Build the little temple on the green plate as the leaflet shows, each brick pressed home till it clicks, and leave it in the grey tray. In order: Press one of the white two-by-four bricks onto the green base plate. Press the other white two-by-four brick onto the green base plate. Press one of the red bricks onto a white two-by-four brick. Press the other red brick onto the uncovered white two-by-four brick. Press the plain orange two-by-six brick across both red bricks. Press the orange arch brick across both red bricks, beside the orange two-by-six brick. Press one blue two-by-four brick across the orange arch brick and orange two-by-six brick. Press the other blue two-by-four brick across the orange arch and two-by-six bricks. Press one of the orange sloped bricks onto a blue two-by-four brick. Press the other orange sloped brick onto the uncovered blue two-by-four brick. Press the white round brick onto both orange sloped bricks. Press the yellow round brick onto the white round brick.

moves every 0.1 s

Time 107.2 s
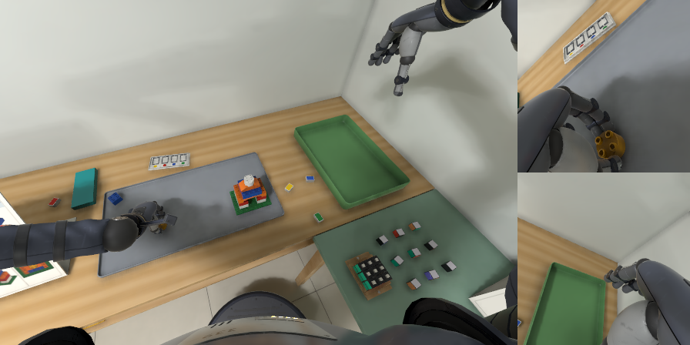C554 R564559357500600500493500600096t515488623i521606624m504606625r487607622l472604602e617557292 L418661317499600500527500404025t515475624i524435625m506435625r490460565l479460558e365568261

L501494500i499508498r500500497
L503485501r500500497l501499498
L510474504r500500497l501499498
L521463508500499500500r500500497l501499498
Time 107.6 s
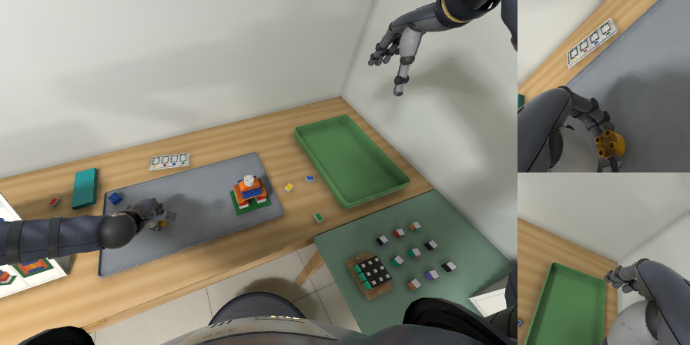C554 R564559357500600500493500600096t515488623i521606624m504606625r487607622l472604602e617557292 L420655317499600500527500404024t515474624i524435625m506435625r490460561l479460555e365565261

L537457513r500500497l500500498
L549456518500499500500e519493543
L557456521500498500500t502479494i498510498m500511496r500499498l500500498e531492556
L561458523t502476493i498511497m500513495e540493559
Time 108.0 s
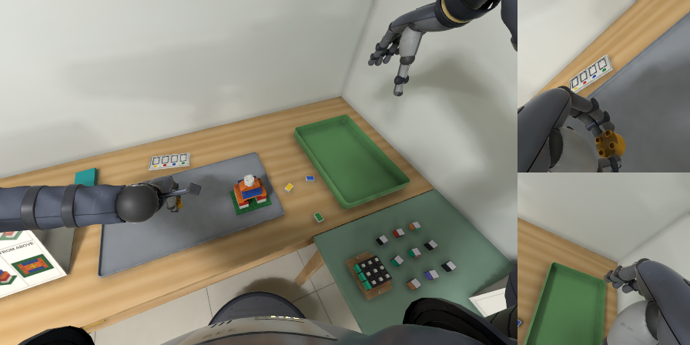C554 R564559357500600500493500600096t515488623i521606624m504606625r487607622l472604602e617557292 L439636325500600501529501404024t515474624i524435625m506435625r491460558l479459553e373562278

L563466522499498500500t503474491i498512496e548494558
L562475522r499499499l500499499e553496552
L562486522500498500500e557501545
L561497522t502478493i499510497m500512495r499499499e561505538
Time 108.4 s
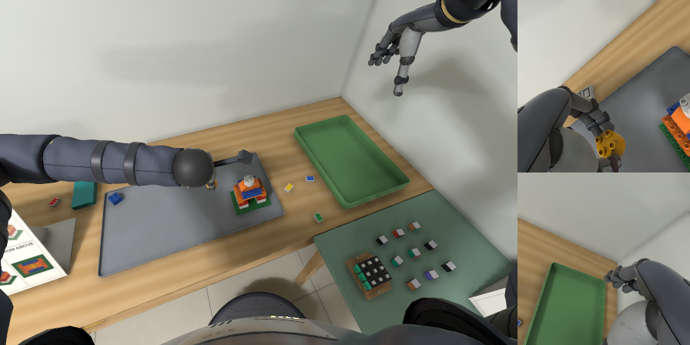C554 R564559357500600500493500600096t515488623i521606624m504606625r487607622l472604602e617557292 L466624335500600500532500405024t516474624i524435625m506435626r490459557l478459551e396561301

L556505520501499500500t501480495m500511496r500499499e555510528
L548507517501499499500t502478494m499512496r500498499e548510519
L534508512500499499500t502475492i498512496m499513494e533508511
L520506507t502474491m499514494e521505506
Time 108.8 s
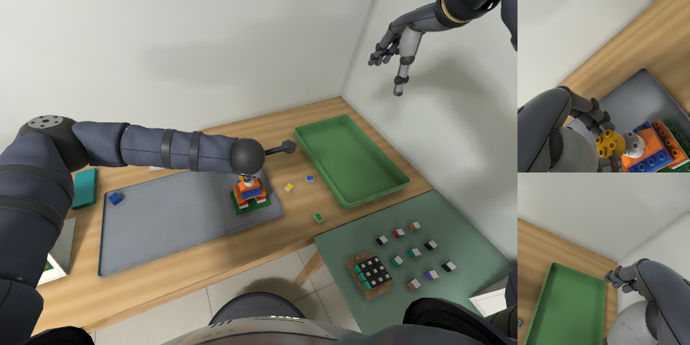C554 R564559357500600500493500600096t515488623i521606624m504606625r487607622l472604602e617557292 L487627342500600500534500406024t516474624i524435625m506435626r490457556l478458551e416564310

L508504503t502477493i498510497m500512495
L501501501501500500500t501481495i498508498m500509497
hold
hold
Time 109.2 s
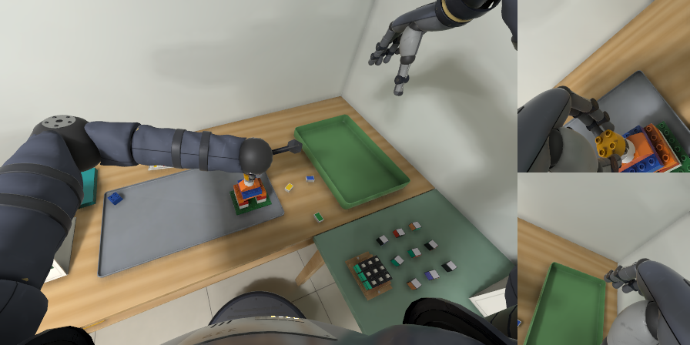C554 R564558357500600500493500600096t515488623i521606624m504606625r487607622l472604602e617557292 L489628343500600500534500406024t516474624i523435625m506435626r490457556l478458551e419565311

Lm500510496
hold
L500501499
L500504499500501502500
L500506499
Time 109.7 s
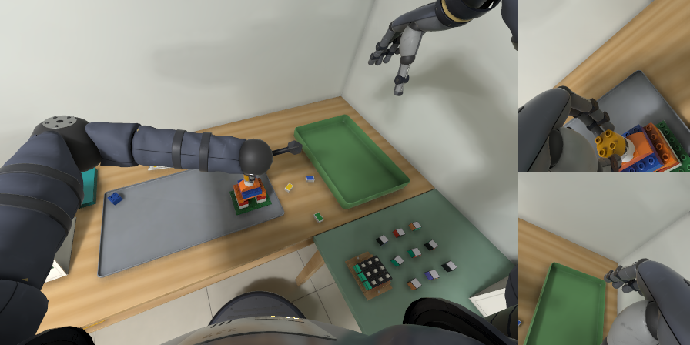C554 R564558357500600500493500600096t515488623i521606624m504606625r487607622l472604602e617557292 L489628343499600500533501406025t515474625i523435625m507435626r490457556l478458551e419565311

L500505500500501501500
L500503500
hold
Lt501479494i499510497m499511496
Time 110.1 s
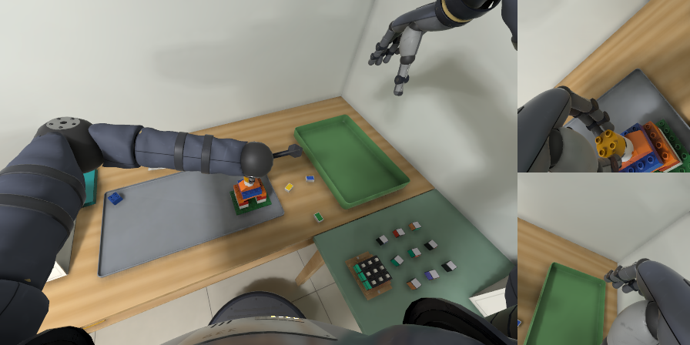C554 R564558357500600500493500600096t515488623i521606624m504606625r487607622l472604602e617557293 L489630343498600500532501405024t516474625i523435625m507435626r490457556l478458551e419566311

Lt501476492i499511496m499512495
Lt502474491i498512496m499513494
L500502500t502471490i498513496m500515494
L500503500t502473491m500514494
L500505500t502470490i498514496m500515494
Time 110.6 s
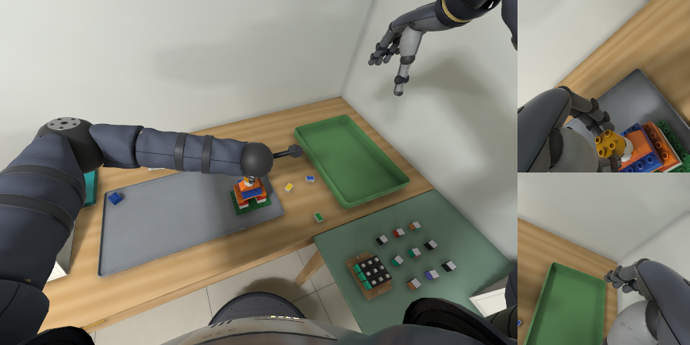C554 R564558357500600500493500600096t515488623i521606624m504606625r487607622l472604602e617557293 L489630343498600501532501405024t515474624i524435625m506436625r490457556l478458551e420566311

L500508500t502470489
L500510500
L500510500
L500511500
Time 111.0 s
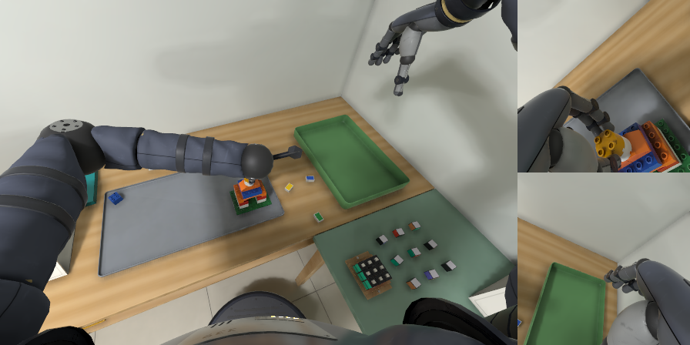C554 R564558357500600500493500600096t515488623i521606624m504606625r487607622l472604602e617557293 L490631344498600501532502405023t515474624i523435625m506436625r490457556l478458551e420567312

hold
hold
L500508500t502477493i499510497m499512496
L500505500t501492498i500503499m500504499
L500503500t500501500i500499500m500499500
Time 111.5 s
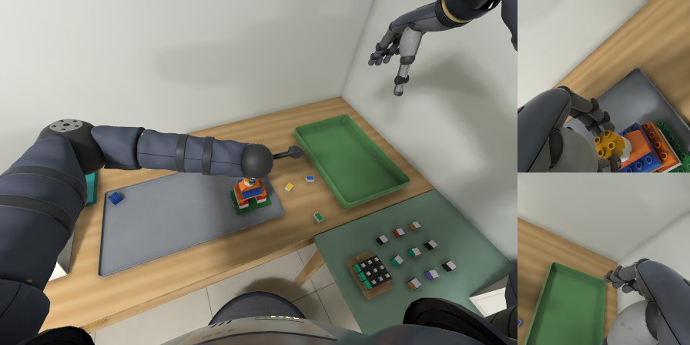C554 R564558357500600500493500600096t515488623i521606624m504606625r487607622l472604602e617557293 L490631343498600501532501405025t515475624i524435625m506435625r490457556l478458551e420567311

L500501500t500502500i500498500m501498500
L500499499t500503500i499497500m500497500
L500496499t500503500i500496500m500496500
L499491499t500510500i500489500m500486499r500502504l500500503
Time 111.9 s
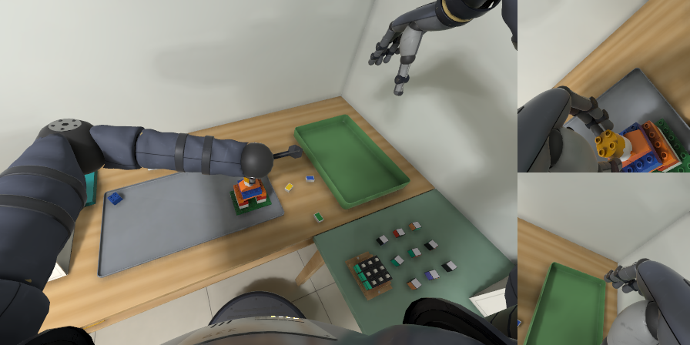C554 R564558357500600500493500600096t515488623i521606624m504606625r487607622l472604602e617557292 L489630343498600500532501405033t515479624i524430625m506430626r490457556l478458551e420566311

L499484498t500514500i500484500m500482499r500501503l500501503e497489501
L496471490i500487500m500487500r500502506l501502506e493481501
L491459480r500501504l500501503
L484455465500500499500r500500504l500500503e481476496
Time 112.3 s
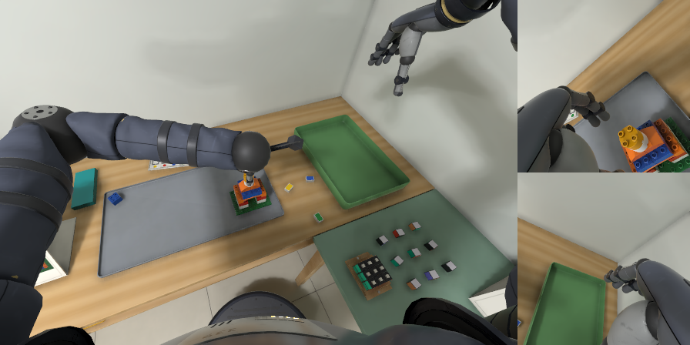C554 R564559357500600500493500600096t515488623i521606624m504606625r487607622l472604602e617557292 L487616336498600501532501405061t515492624i524416625m506415625r490459562l478460557e416560311

Re501500499 L479458454i500499500r500500502l500500502e480458495
L477472451r500500502e486447494
L479488454499500500500r500500502e489462494
L485500467r500500502l501500501e492485496
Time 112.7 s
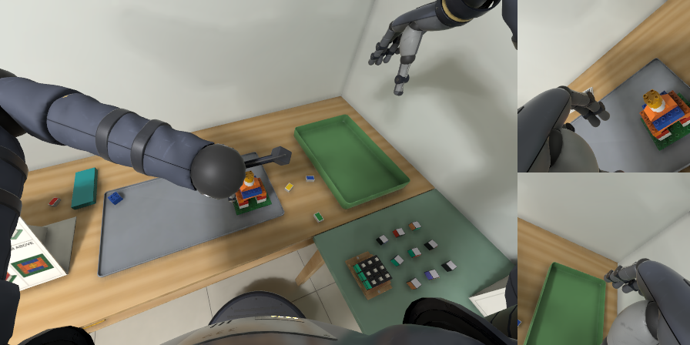C554 R564559357500600500493500600096t515488623i521606624m504606625r487607622l472604602e617558293 L478606317500600501532501405062t515492624i524415625m506415625r490459565l478460558e409543309

L491507480r500501501e497493499
L495507490499499500500l500501501e500496500
hold
hold
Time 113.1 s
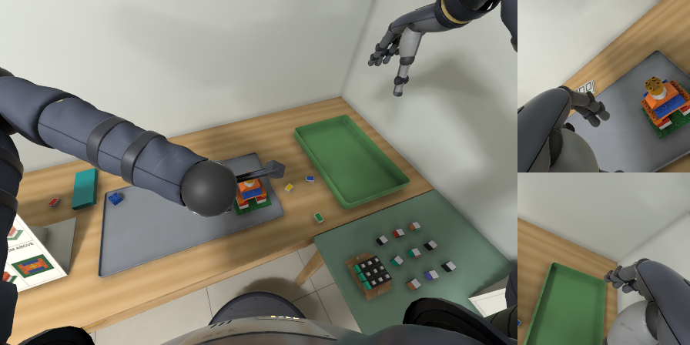C554 R564559357500600500493500600096t515488623i521606624m504606625r487607622l472604602e617557292 L476608313500600500533500406062t515492624i524415625m506415625r490460566l478461560e409541308

hold
Ll501500500
hold
hold
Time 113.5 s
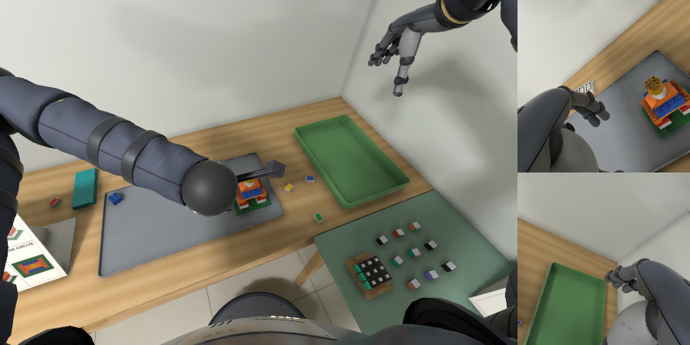C554 R564559357500600500493500600096t515488623i521606624m504606625r487607622l472604602e617557292 L476608313500600500533500406062t515492624i524415625m506415625r490460566l479461560e409541308

hold
hold
hold
hold
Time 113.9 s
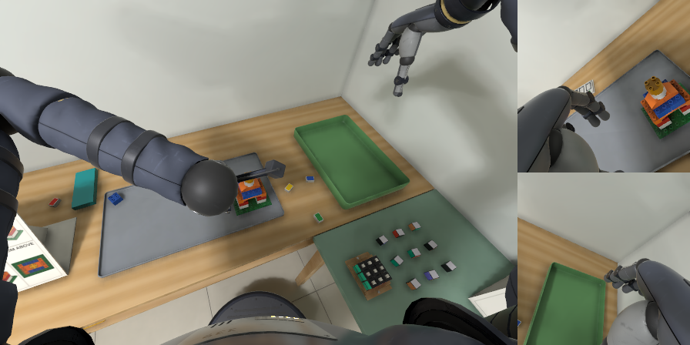C554 R564559357500600500493500600096t515488623i521606624m504606625r487607622l472604602e617557292 L476608313500600500533500406062t515492624i524415625m506415625r490460566l479461560e409541308

done
